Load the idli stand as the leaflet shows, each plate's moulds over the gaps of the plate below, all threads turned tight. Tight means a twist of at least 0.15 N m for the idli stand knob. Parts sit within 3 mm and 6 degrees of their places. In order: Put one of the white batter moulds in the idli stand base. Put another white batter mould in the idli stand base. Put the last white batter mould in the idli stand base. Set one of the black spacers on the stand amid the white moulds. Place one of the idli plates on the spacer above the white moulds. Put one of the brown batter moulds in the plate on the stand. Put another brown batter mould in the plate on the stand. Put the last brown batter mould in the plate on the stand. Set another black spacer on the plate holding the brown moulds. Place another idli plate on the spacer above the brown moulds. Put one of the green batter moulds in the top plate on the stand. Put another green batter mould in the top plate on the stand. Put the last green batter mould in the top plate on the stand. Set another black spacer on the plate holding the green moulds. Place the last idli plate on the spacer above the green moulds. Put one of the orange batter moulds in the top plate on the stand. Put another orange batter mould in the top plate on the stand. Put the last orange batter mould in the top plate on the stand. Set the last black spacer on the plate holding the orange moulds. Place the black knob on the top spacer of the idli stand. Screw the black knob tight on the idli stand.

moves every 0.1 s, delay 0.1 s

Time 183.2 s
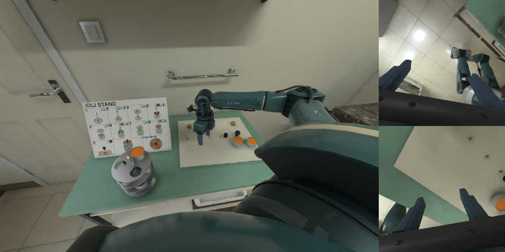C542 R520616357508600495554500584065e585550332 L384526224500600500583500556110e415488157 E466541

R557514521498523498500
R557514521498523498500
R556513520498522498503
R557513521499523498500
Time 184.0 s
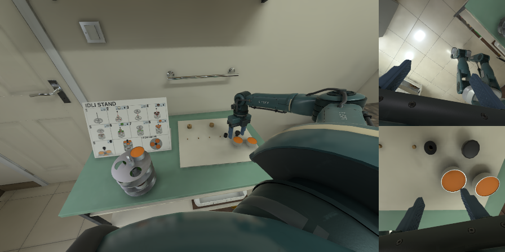C542 R570629375505599484595500531068e600547321 L384526224500600500583500556110e415488157 E466541

R511512504500505500500
R503507501
hold
hold
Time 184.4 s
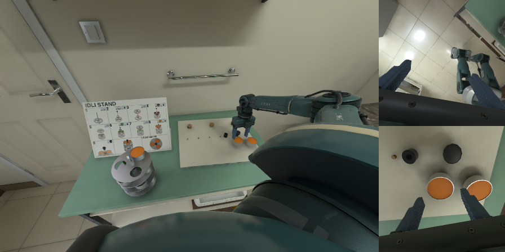C542 R575633376504599483597500524068e599549322 L384526224500600500583500556110e415488157 E466541

R500504499
R499509499e497499503
R499517499
R499520500
R499519499
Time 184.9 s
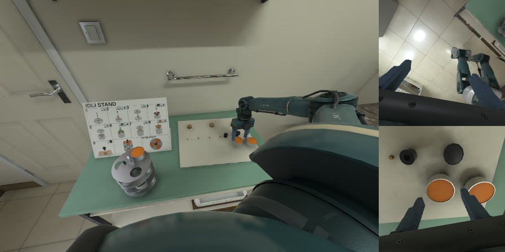C542 R575637376504599484597500525068e598549323 L384527224500600500583500556110e415488157 E466541

R500513499
R500507500
hold
R500500500
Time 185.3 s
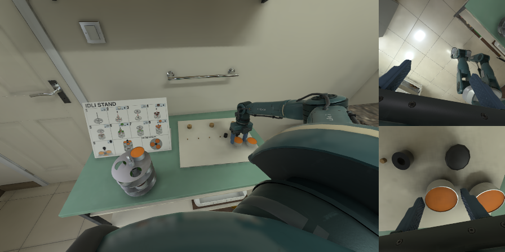C542 R574643376504599483597500525068e596552324 L384527224500600500583500556110e415488157 E466541

R500500500500500500460
R500500500500500500460
R500500500500500500460
R500500500500500500460
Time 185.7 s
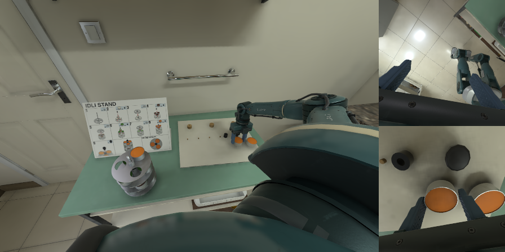C542 R574643376504599483597500525056e596552324 L384527224500600500583500556110e415488157 E466541

R500500500500500500490
R500500500500500500490
R500500500500500500490
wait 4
R500491500
R500481500
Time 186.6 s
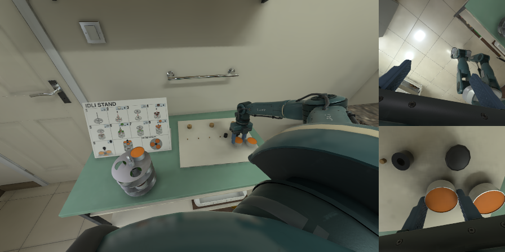C542 R574643376504599483597500525054e596552324 L384527224500600500583500556110e415488157 E466541

R497467498
R491461495
R476466488500499500500
R462477479499498500500
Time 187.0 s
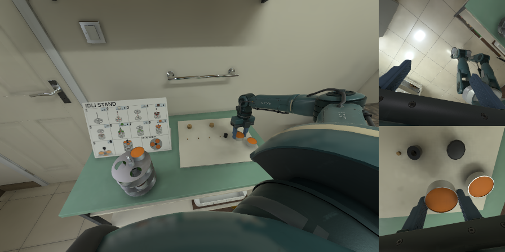C542 R572629375504599484597500525054e600547321 L384527224500600500583500556110e415488157 E466541

R453484474499498500500
R451487473499498500500
R450488474500498500500
R451488474500498500500
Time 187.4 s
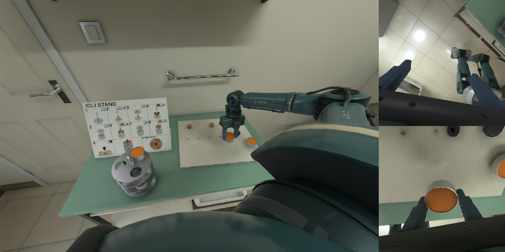C542 R552623364505599484596499528054e600546321 L384527224500600500583500556110e415488157 E466541

R451487474499498500500
R452487474499498500500e482503515
R452488474499498500500e480503516
R451488474500498500500e477504517
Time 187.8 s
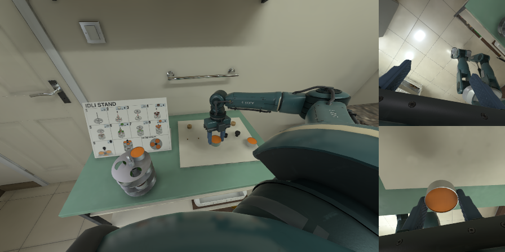C542 R534618354506598484595499530054e594548326 L384527224500600500583500556110e415488157 E466541

R452488474500498500500
R451487474500498500500
R451487474500498501500
R451488474499498501500
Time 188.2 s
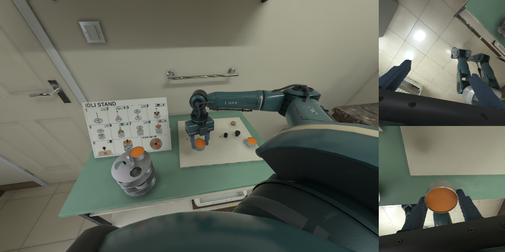C542 R514613344506599484594499533054e583550334 L384526224500600500583500556110e415488157 E466541

R451488473499498500500
R452487474500498500500
R451487474500498500500e452499512
R451487474500498500500
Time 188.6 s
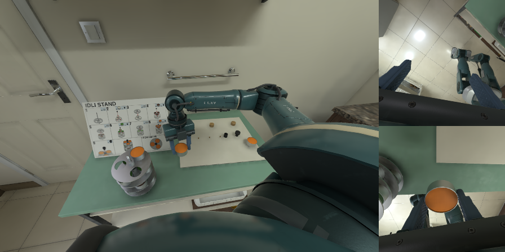C542 R491607331507599484593499536054e565552340 L384526224500600500583500556110e415488157 E466541

R451488474500498500500
R451488473500498501500
R451487473500498501500
R453488475500498501500
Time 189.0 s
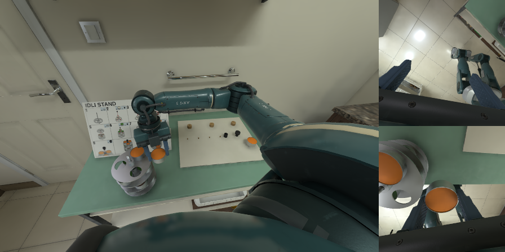C542 R471602320507599484592499539054e543552343 L384526224500600500583500556110e415488157 E466541

R455495476500498500500
R460504479
R476513487500499501500
R491517495
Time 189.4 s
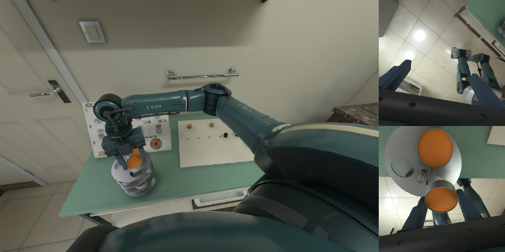C542 R454600312508598485591499541054e523551339 L384526224500600500583500556110e415488157 E466541

R500512500
hold
hold
R500500500
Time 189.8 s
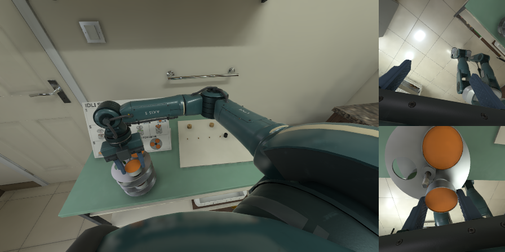C542 R452605310507599485591500541054e521553338 L384526224500600500583500556110e415488157 E466541

hold
R500502501
R499505501
R499506501
R500506500
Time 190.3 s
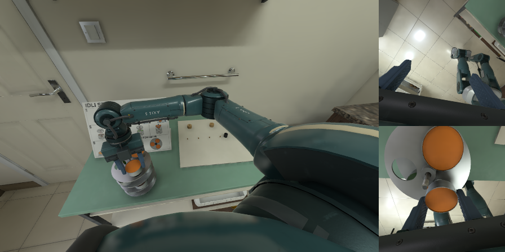C542 R452606311507599485591500541054e521554338 L384526224500600500583500556110e415488157 E466541

R500506500
R500506500
R500505501
R500504500
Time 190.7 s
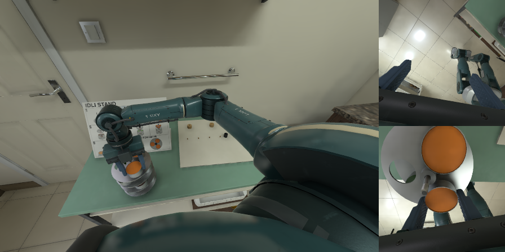C542 R452608311507599485591500541054e521555338 L384526224500600500583500556110e415488157 E466541

hold
hold
R500501500500500499511
hold
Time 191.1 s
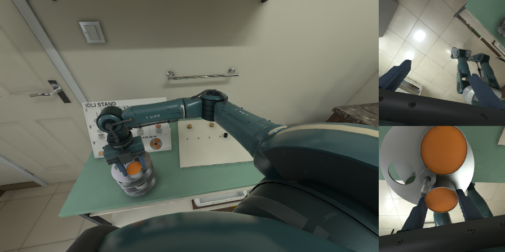C542 R452609311507599485591500541054e521555338 L384526224500600500583500556110e415488157 E466541

hold
R500500500
hold
R500495500
R501487499
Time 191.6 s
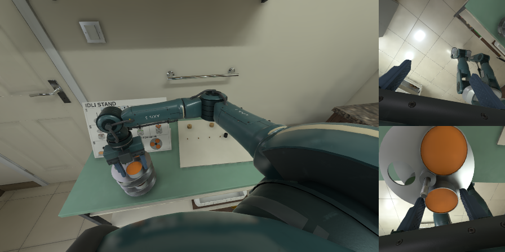C542 R452609311508599485591499541065e520555338 L384526224500600500583500556110e415488157 E466541

R503474500
R507464502
R522473508499502500500
R542494518499503500500
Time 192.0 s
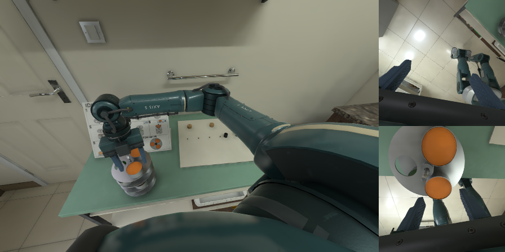C542 R454598311507599485591500541065e521551339 L384526224500600500583500556110e415488157 E466541

R554510524500504500500
R556514525500504500500
R557514525500504500500
R556514525500504499500
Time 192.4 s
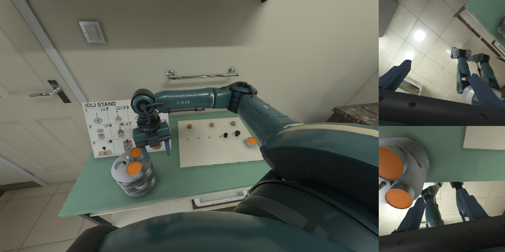C542 R476601321506599484593500535065e543551343 L384526224500600500583500556110e415488157 E466541

R556514526500504499500
R555513525500503499500
R557513526500504500500
R556513525500504500500e551490480
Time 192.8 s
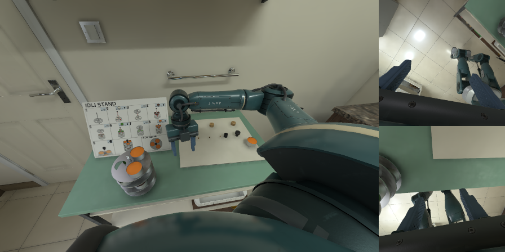C542 R496606330505599484595500531065e569552339 L384526224500600500583500556110e415488157 E466541

R556513525500504500500
R555513525500504500500
R556513526500504499500
R556513525500504499500
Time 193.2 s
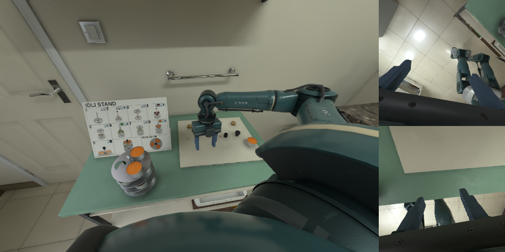C542 R523612342504599483597500524065e590548330 L384526224500600500583500556110e415488157 E466541

R555513525500504500500
R557514526500504500500
R557513526500504500500
R555513525501504500500
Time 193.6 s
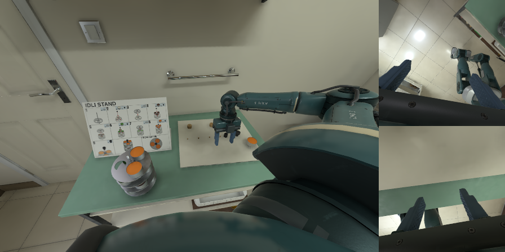C542 R546618353503598482598500519065e602545320 L384526224500600500583500556110e415488157 E466541

R555513525501504499500
R556513525500504499503
R556513526500504500500
R557513526501504500500
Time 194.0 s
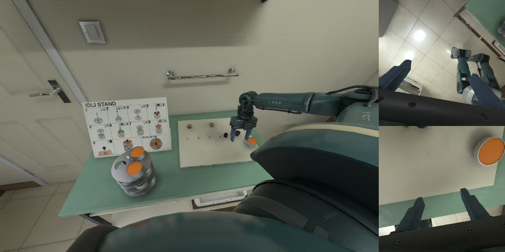C542 R570623363502598482599500513068e607542314 L384526224500600500583500556110e415488157 E466541

R554514525501504500500
R549515522500503500500
R537516517500502499500
R521515510501501499500
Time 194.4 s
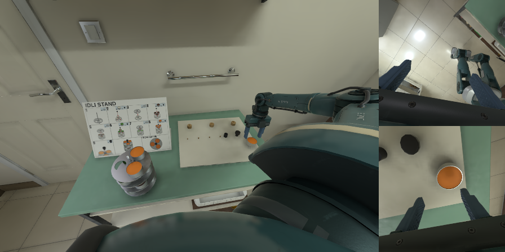C542 R592629373501598482600500508068e606543315 L384526224500600500583500556110e415488157 E466541

R508510504
R502504501
hold
hold
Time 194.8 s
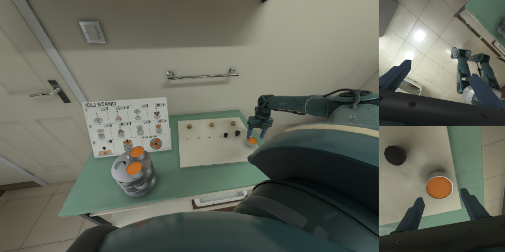C542 R595632374501599483600500508068e604545317 L384526224500600500583500556110e415488157 E466541

R499505500
R498510500
R498517500
R499521501
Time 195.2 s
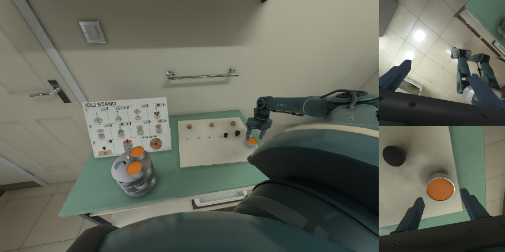C542 R595635374502599483600500508068e604546317 L384526224500600500583500556110e415488157 E466541

R500519500
R500513500
R500506500
hold
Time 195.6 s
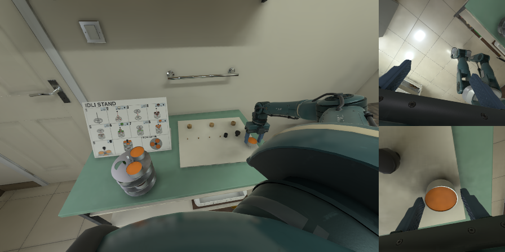C542 R595642374502599483600500508068e602549319 L384526224500600500583500556110e415488157 E466541

hold
R500500500500501500460
R500500500500501500460
R500500500500500500460
R500500500500500500460
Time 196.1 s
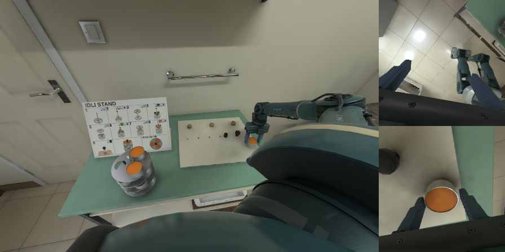C542 R595642374502599483600500507059e601549320 L384526224500600500583500556110e415488157 E466541

R500500500500500500490
R500500500500500500490
R500500500500500500490
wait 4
R500492500
R500482500
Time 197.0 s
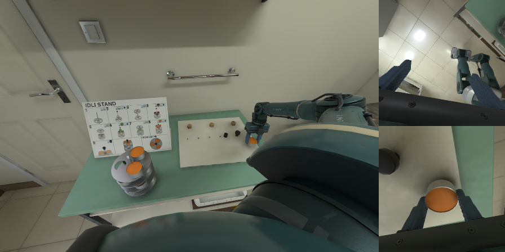C542 R595642374502599483600500507054e601549320 L384526224500600500583500556110e415488157 E466541

R498469500500499500500
R492462498500498500500
R476466494500495500500
R460476490499491500500
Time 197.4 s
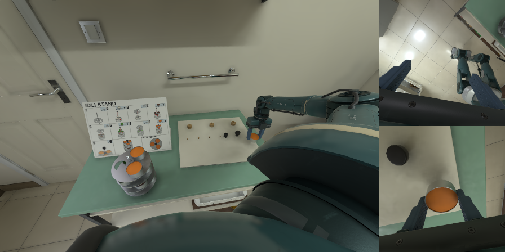C542 R593631374502599483600499508054e605545316 L384526224500600500583500556110e415488157 E466541

R450485488499489500500
R447488488499489500500
R447488487500489500500
R448488488500489501500e491502511
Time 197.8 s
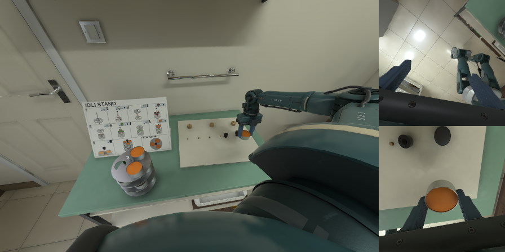C542 R575623369505598483598499522054e605544316 L384526224500600500583500556110e415488157 E466541

R449488487499489501500e487502515
R447488488499489500500
R448488488500489500500
R448488487500489500500
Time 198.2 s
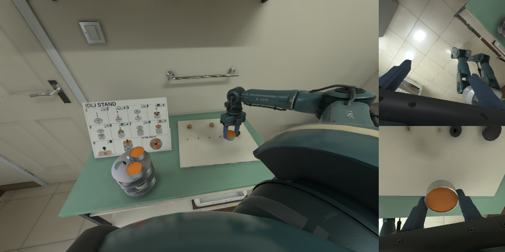C542 R553618365507598484593499537054e600545322 L384526224500600500583500556110e415488157 E466541

R448488487500489500500
R448488488500489500500
R448488488500489500500
R448488488500489500500
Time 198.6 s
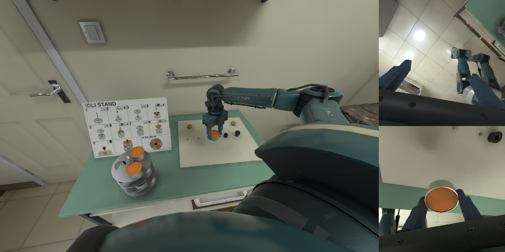C542 R531613359510598486585499552054e590548330 L384526224500600500583500556110e415488157 E466541

R448488488500489501500e461501520
R448488488499489501500
R448488488499490500500
R448488487500490500500
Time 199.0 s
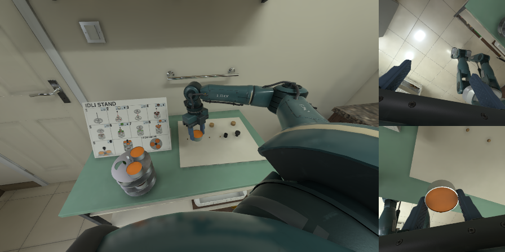C542 R512609355511599487577499563054e574549338 L384526224500600500583500556110e415488157 E466541

R447488487500489500500
R449488488500489501500
R447488488500489501500
R447488488501489500500
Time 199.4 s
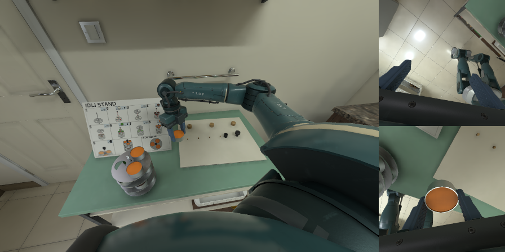C542 R490604350514598488567500575054e554550343 L384526224500600500583500556110e415488157 E466541

R448488488501489500500
R448488487500489500500
R448488488500489501500
R448489486500488501500
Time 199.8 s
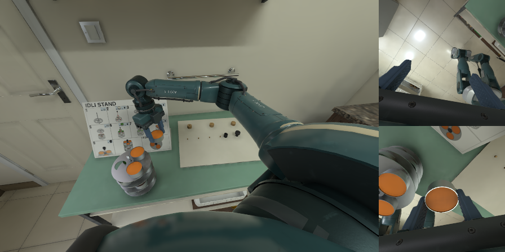C542 R465598344515598491552500585054e531548342 L384526224500600500583500556110e415488157 E466541

R450490482500489501500
R453493475500489500500
R462499465501490500500
R471505458501492501500
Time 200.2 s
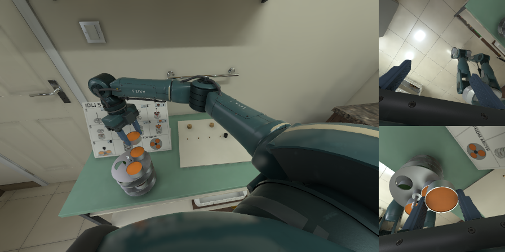C542 R447595338516598493540500592054e510545335 L384526224500600500583500556110e415488157 E466541

R481514458500493501500
R488520465499495500500
R494523478
R498520492
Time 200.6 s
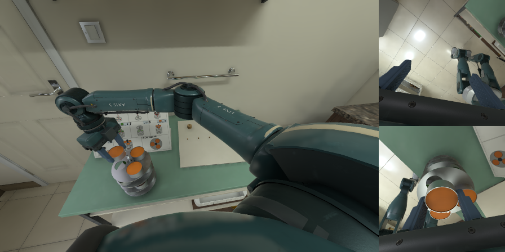C542 R435599320517598495528500596054e501547329 L384526224500600500583500556110e415488157 E466541

R500512499
hold
hold
hold
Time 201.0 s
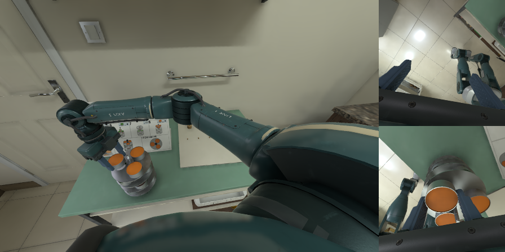C542 R434605318517598495527500596054e500550328 L384526224500600500583500556110e415488157 E466541

R501500501
R502502502
R502504501
R501506500
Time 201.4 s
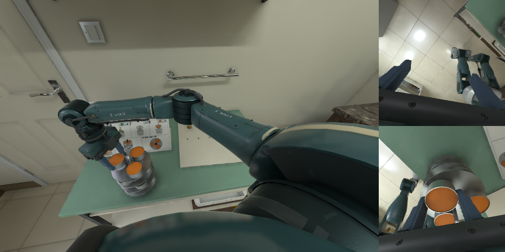C542 R435605318517598495528500596054e500550328 L384526224500600500583500556110e415488157 E466541

R500506500
R500506501
R500506500
R501505500
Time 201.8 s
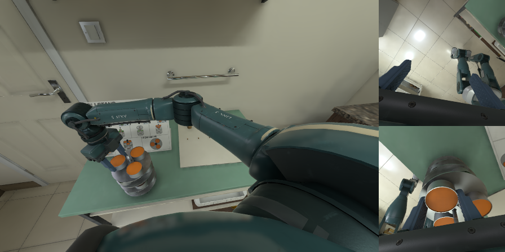C542 R435608318517598495528500596054e501551328 L384526224500600500583500556110e415488157 E466541

R500503500
hold
hold
R500500500500500500511
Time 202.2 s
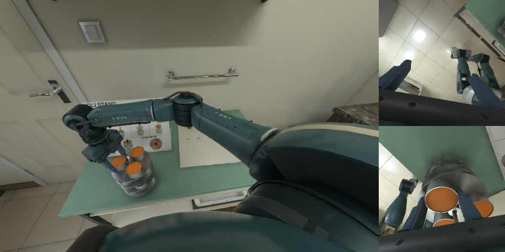C542 R435609318517598495528500596054e501552328 L384526224500600500583500556110e415488157 E466541

hold
hold
hold
hold
R500494500
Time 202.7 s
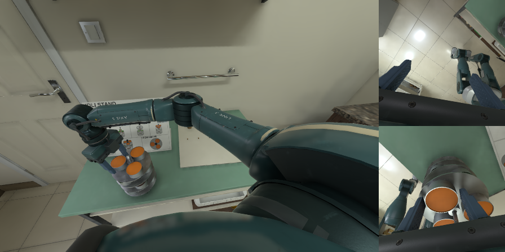C542 R435609318517598495528500596065e501552328 L384526224500600500583500556110e415488157 E466541

R500486500500500500494
R508478501501500502500
R519473504501500504482
R536479508502500506500
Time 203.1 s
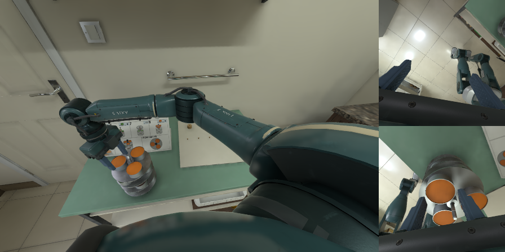C541 R437603319515599496527500596055e502550329 L384526224500600500583500556110e415488157 E466541

R551491512502500508490
R559501516503500510500
R560505520503500511500
R557509524503500511500
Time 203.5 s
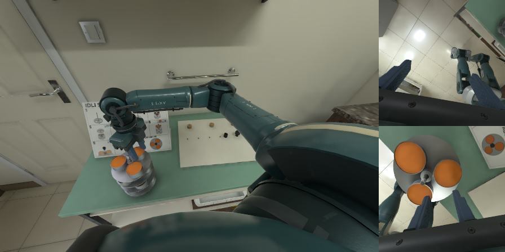C542 R458599324502600500527499596040e526549340 L384526224500600500583500556110e415488157 E466541

R555512529503500511500
R554515533503500511500
R552516534503500510497
R552516534503500510500
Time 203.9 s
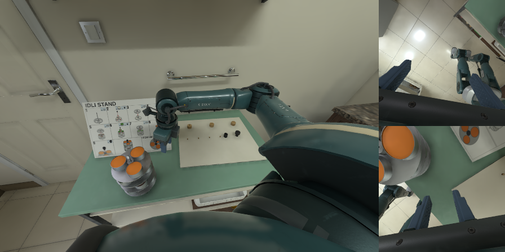C542 R481604336486599505527500596040e559552342 L384526224500600500583500556110e415488157 E466541

R552516534503500511500
R551515534503500511500
R551515534503500511500
R551515535503500511500
